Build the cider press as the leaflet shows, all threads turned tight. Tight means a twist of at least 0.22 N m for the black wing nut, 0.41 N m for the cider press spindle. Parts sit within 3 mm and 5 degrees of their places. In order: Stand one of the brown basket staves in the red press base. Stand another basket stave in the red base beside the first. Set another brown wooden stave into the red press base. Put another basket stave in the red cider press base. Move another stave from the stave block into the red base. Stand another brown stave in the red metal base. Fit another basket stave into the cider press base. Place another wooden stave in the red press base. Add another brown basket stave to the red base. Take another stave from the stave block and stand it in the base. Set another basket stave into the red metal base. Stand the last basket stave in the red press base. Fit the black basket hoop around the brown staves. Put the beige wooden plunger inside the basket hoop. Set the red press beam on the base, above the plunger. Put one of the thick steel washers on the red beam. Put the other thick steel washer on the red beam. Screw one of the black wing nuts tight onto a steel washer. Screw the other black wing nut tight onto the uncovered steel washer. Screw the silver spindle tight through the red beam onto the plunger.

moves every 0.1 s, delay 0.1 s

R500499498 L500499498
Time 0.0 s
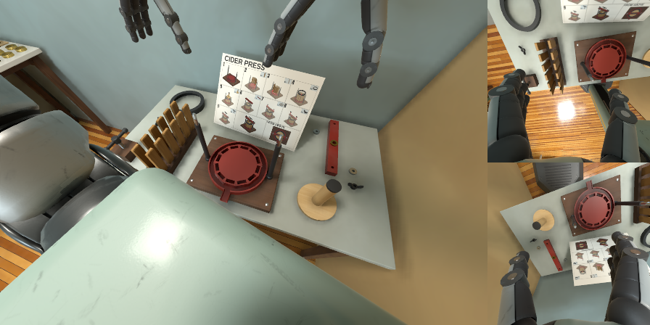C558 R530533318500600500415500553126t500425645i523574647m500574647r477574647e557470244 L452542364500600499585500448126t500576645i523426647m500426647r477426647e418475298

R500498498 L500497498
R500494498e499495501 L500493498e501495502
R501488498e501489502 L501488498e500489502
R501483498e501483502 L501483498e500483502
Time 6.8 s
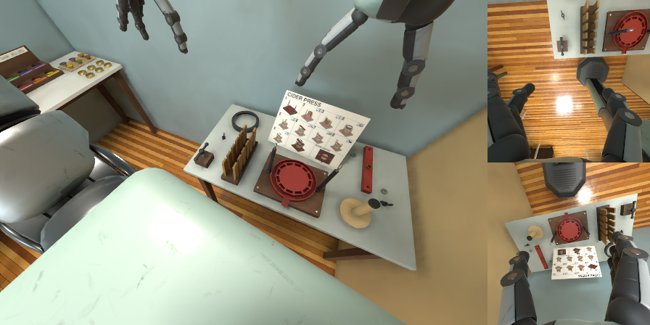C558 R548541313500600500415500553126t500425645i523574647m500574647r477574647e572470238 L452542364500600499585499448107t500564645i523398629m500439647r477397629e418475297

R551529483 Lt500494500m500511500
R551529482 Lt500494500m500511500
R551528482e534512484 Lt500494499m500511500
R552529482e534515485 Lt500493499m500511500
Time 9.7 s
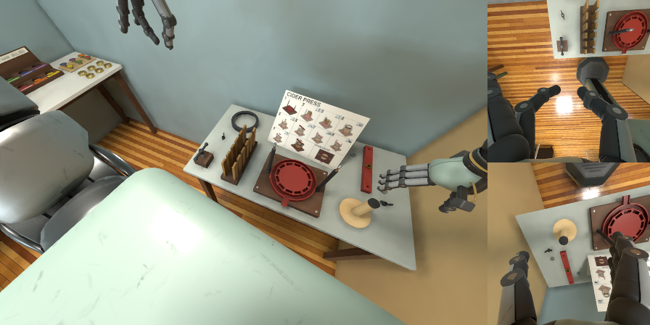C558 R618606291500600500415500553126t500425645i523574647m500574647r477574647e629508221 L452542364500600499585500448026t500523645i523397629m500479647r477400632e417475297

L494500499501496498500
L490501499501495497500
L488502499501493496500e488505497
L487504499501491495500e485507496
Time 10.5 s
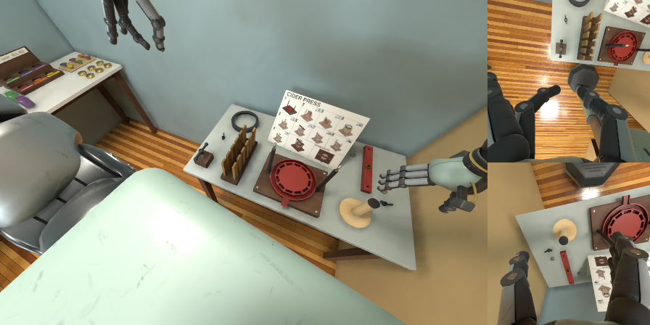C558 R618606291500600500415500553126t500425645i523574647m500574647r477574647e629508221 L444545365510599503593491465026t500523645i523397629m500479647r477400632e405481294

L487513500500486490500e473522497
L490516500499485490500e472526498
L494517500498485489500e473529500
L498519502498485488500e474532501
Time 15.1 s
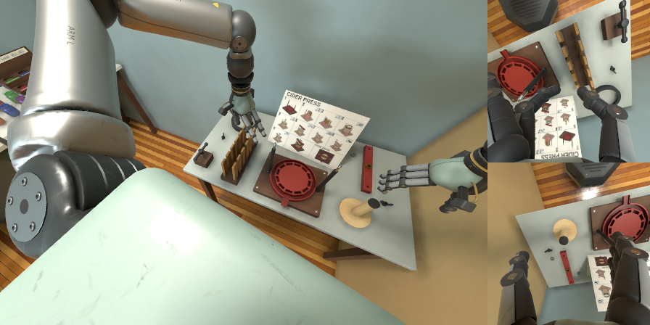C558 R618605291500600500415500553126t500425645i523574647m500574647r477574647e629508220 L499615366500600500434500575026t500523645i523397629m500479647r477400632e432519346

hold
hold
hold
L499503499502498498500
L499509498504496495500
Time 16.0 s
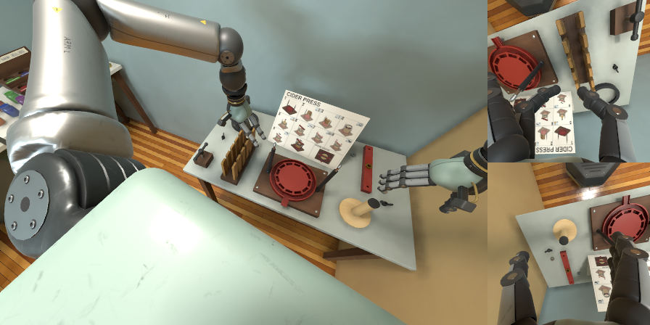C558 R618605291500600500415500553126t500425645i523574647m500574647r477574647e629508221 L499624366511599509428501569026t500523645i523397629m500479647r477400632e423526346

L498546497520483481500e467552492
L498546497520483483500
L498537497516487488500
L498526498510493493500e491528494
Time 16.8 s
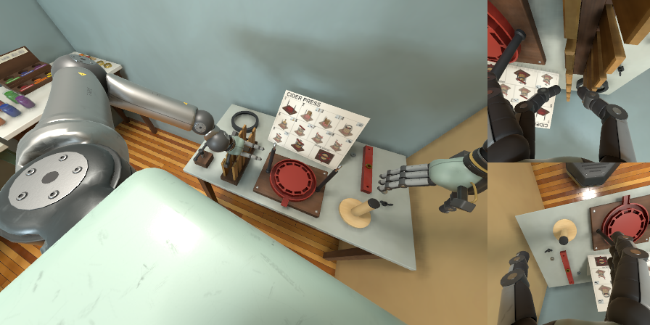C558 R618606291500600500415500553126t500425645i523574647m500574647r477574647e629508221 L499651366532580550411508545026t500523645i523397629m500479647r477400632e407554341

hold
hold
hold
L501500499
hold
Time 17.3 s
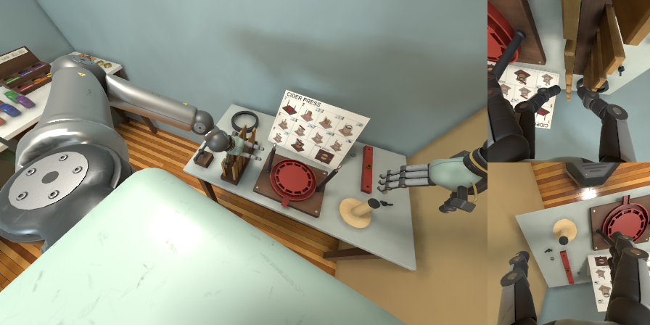C558 R618606291500600500415500553126t500425645i523574647m500574647r477574647e629508221 L499651366532580550411508545026t500523645i523397629m500479647r477400632e407554341

L500499499
hold
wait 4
L501508497
L502516496500500501500
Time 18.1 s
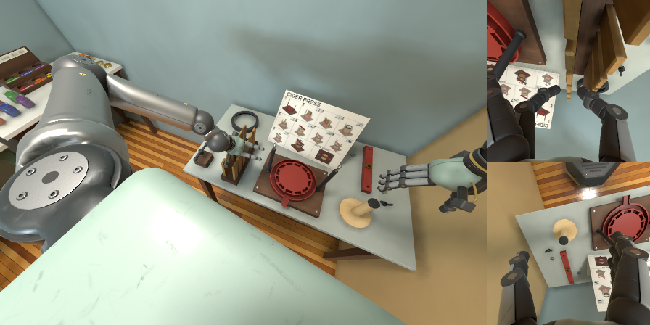C558 R618606291500600500415500553126t500425645i523574647m500574647r477574647e629508221 L499652366533580550411508545026t500523645i523397629m500479647r477400632e408554341

L501518497
L501516498t500499500m500502500r500497497e503513501
L500512498t500495500m500505500
L499505498
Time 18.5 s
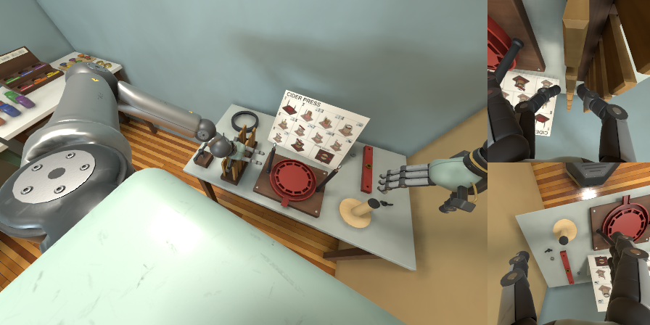C558 R618606291500600500415500553126t500425645i523574647m500574647r477574647e629508221 L500659365532581550411507545025t500522645i523397629m500480647r477401632e410558342

Lm500505500
L500500499t500495500m500505500
Lm500505500
Lt500496500m500505500
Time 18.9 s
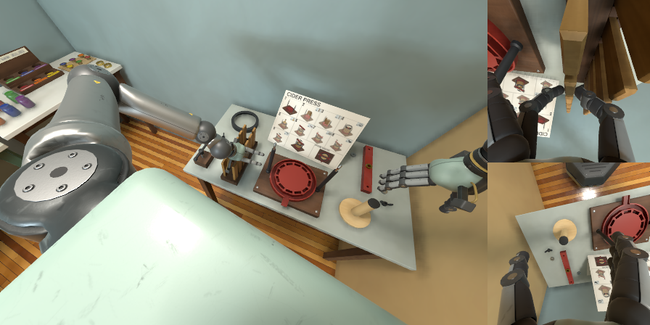C558 R618605291500600500415500553126t500425645i523574647m500574647r477574647e629508221 L500660365532581550411507545013t500517645i523397629m500486647r477401632e410559342

Lt500495500m500505500
Lt500499500m500501500
L499496499t500491496i500503503m500515493r500498498
L499485499t500482491i500506505m500529483r500501501
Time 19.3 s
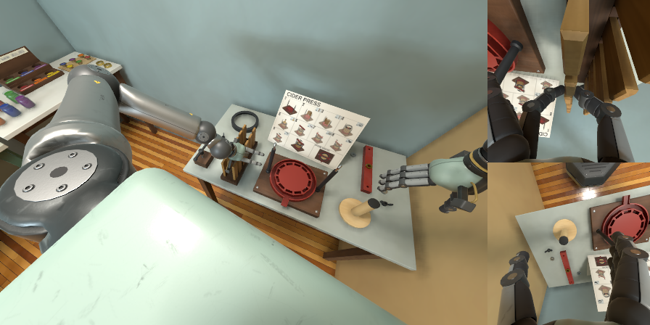C558 R618605291500600500415500553126t500425645i523574647m500574647r477574647e629508221 L500660365532581550411507545009t500515645i523397629m500488647r477401632e410559342

L500471499t500476487i500506505m500537476r500504503
L500458499499500500500i500506505m500535477r500505504
L500450498t500476487i500506505m500535477r500506504
L500444498500500500500i500506505r500507505e496477499
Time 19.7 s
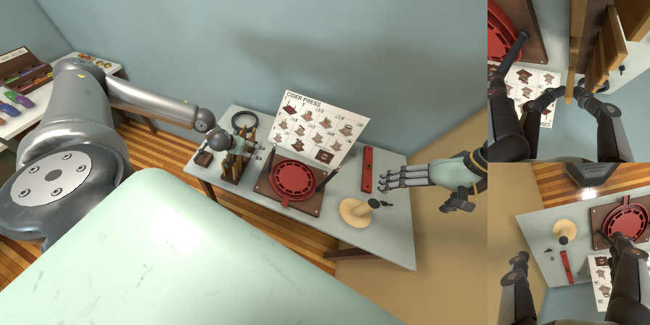C558 R618605291500600500415500553126t500425645i523574647m500574647r477574647e629508221 L500647365532581549411508546005t500513644i523403634m500490646r477405636e407555340

L503440497i500507505e503474502
L513445489500500500500r500506504e519472512
L525457479r500503502
L537474470i500502501
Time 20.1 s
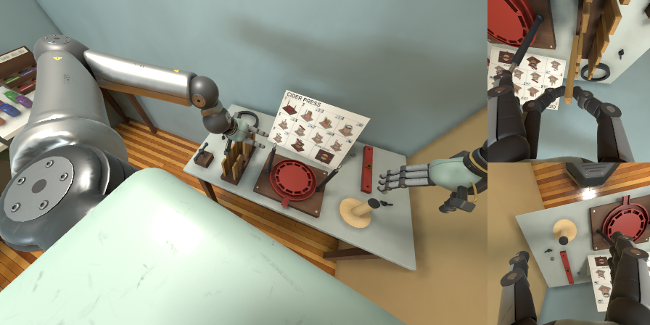C558 R618605291500600500415500553126t500425645i523574647m500574647r477574647e630508221 L504623362533581549412508546005t500513644i523411640m500490646r477412641e408545341

L545489463i500502501r500501500
L549498461i500503502e597479522
L549502461i500504502r500501501e600472509
L550504464r500504502e600461493
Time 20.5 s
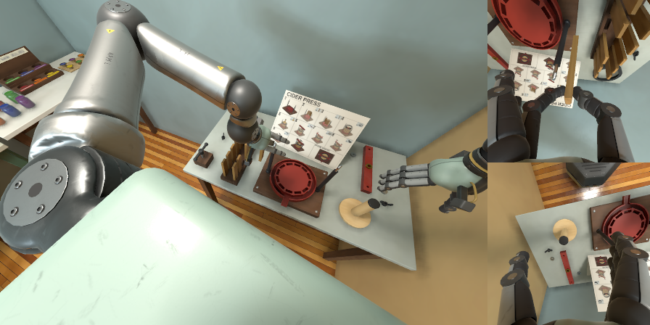C558 R618606291500600500415500553126t500425645i523574647m500574647r477574647e629508221 L522619347532581549412507546005t500513644i523413641m500490646r477414642e440535352

L553504468i500501501r500503502e596456477
L555504475i500502501r500500499e580469471
L557504482i500502501r500500499e561492475
L558505487i500499499r500501500e548507481
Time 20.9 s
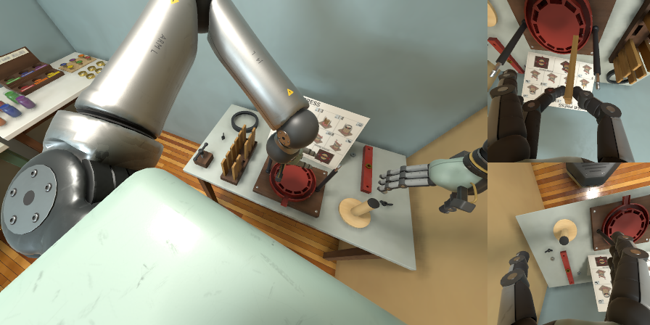C557 R618606291500600500415500553126t500425645i523574647m500574647r477574647e628508221 L545621336532581550411507545005t500513644i523417643m500490646r477416643e481519344

L559506491i500500499r500504502e542513482
L559509492500501499500i500501500r500505503e541518481
L556514492i500503501e539521480
L539528494i500505502r500503501e530529486
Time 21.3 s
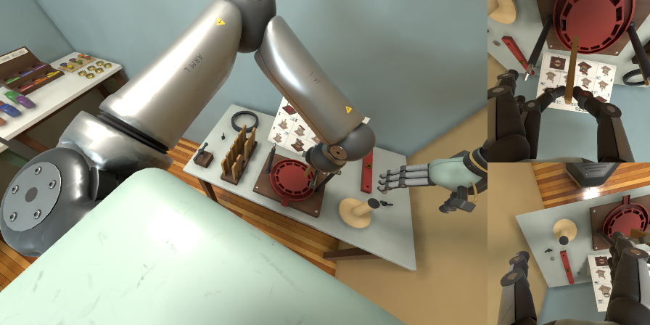C558 R618606291500600500415500553126t500425645i523574647m500574647r477574647e629508221 L572626331532581550411507545005t500513644i523418643m500490646r477420645e501523335

L518542497e517538496
L504541499e508536501
L497530501
L496515500
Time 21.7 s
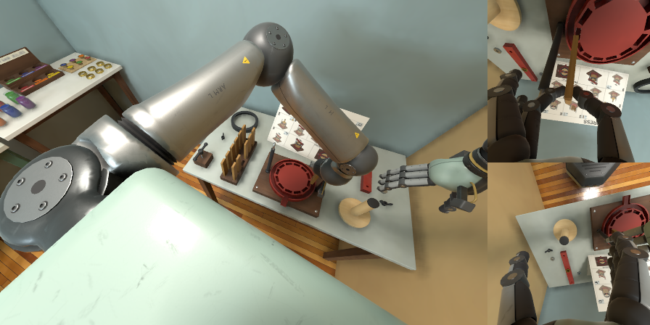C558 R617606291500600500415500553126t500425645i523574647m500574647r477574647e628508221 L580641330532581550411507546005t500513644i523422645m500490646r477423645e510537331

L497505499
L499501499
hold
hold
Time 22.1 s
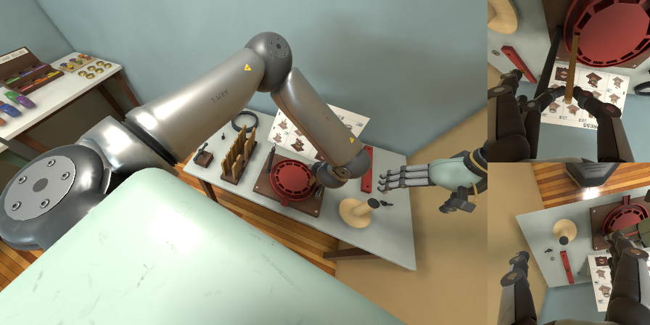C558 R618606291500600500415500553126t500425645i523574647m500574647r477574647e629508221 L580644330532581550412507546005t500513644i523422645m500490646r477423645e511540331

hold
hold
hold
L498498500
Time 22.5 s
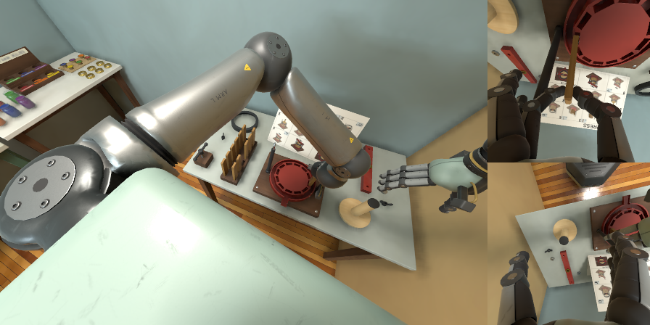C558 R618606291500600500415500553126t500425645i523574647m500574647r477574647e628508221 L580644330532581549412507546005t500513644i523422645m500490646r477423645e511540331

L497498500
hold
hold
hold
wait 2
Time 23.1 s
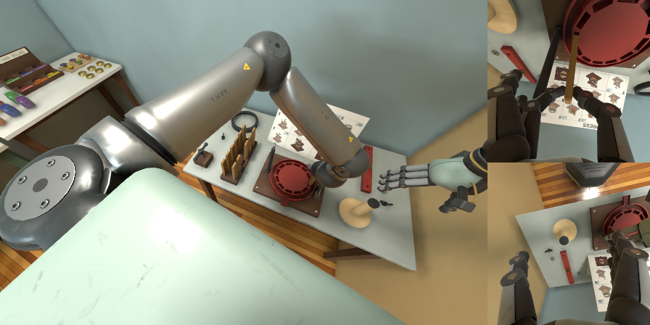C558 R618606291500600500415500553126t500425645i523574647m500574647r477574647e628508221 L580644330532581550412507546005t500513644i523422645m500490646r477423645e511540332

hold
L498501500502500500500
L498503500502500499500
L498506500
L498508500501500499500
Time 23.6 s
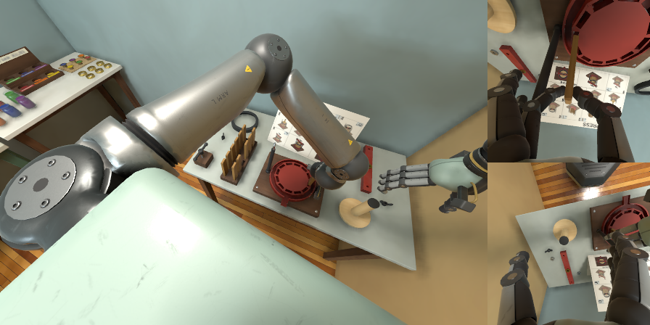C558 R618606291500600500415500553126t500425645i523574647m500574647r477574647e628508221 L579645330533579551412507546005t500513644i523422645m500490646r477423645e511541331

L499508500
L499509500
L498511500
L498513499
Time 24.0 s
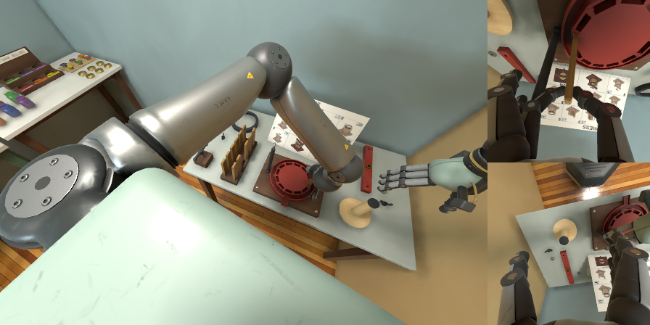C558 R618606291500600500415500553126t500425645i523574647m500574647r477574647e628508221 L579650331533579552412507546005t500513644i523422645m500490646r477423645e512544331

L499510499
L499506500
L498503500
hold
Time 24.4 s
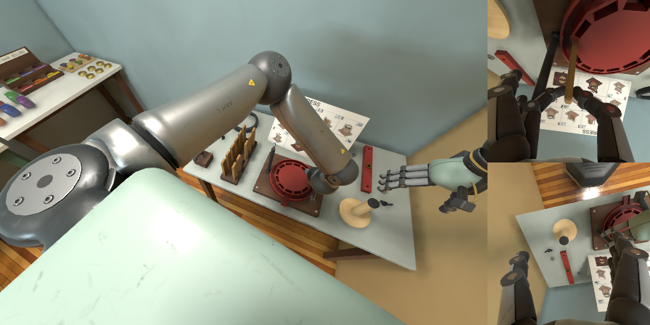C558 R618606291500600500415500553126t500425645i523574647m500574647r477574647e628508221 L580654331533579551412507546005t500513644i523422645m500490646r477423645e512548331

hold
Lt500488495m500520491
L499498500t500500501m500501500
Lt500501500m500499500
hold
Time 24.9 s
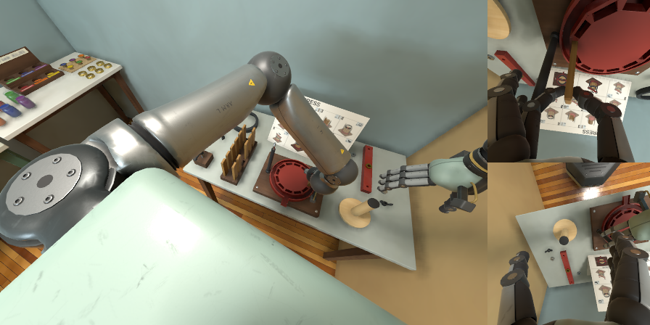C558 R618606291500600500415500553126t500425645i523574647m500574647r477574647e629508221 L580654331534579551412507546007t500514644i523422645m500489647r477423645e512548331

L498499499t500500499m500500499
Lt500501499
L498498499t500505499i500498499m500496499r500498499
L499494499t500509500i500488494m500491500r500488493e502495499
L499481500i500483491r500486492e499485500
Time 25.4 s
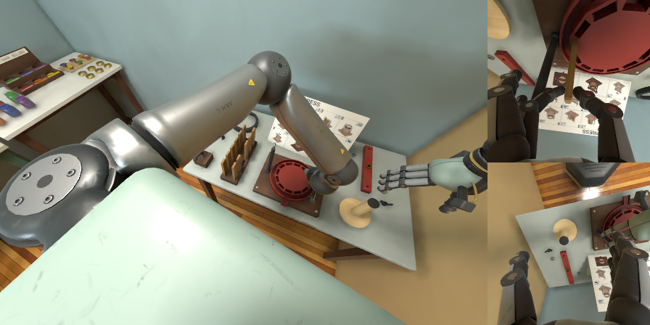C558 R618606291500600500415500553126t500425645i523574647m500574647r477574647e628508221 L579654331533579551412507546012t500516644i523422645m500487646r477422645e512548331

L499467499t500505501i500484490m500495501r500486492e497479502
L498452500499500500500t500501501i500488491r500486491e492469504
L494444500498500501500i500492494r500489492
L475453504494499503500i500491492r500492494
